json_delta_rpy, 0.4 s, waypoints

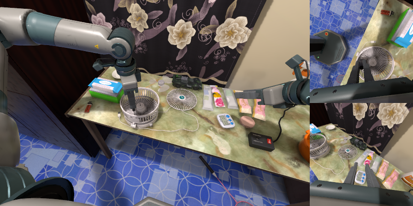R 616 -187 214, 58 41 -71, 57 -82 0, 30. L 481 232 162, 0 0 -100, 83 56 0, 14. Base. Head 17 48. Camera 129 23 614, 63 20 -75, 30 -95 0

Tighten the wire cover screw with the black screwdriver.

{"right": {"position": {"x": 0.3, "y": 0.1, "z": -0.3}}, "left": {"position": {"x": 0.6, "y": 0.7, "z": 0.2}, "rotation": {"roll": 0.1, "pitch": -0.3, "yaw": 0.0}, "grip": 0.00}, "base": {"forward": 0.1, "left": 0.0, "turn_left": 0.0}}
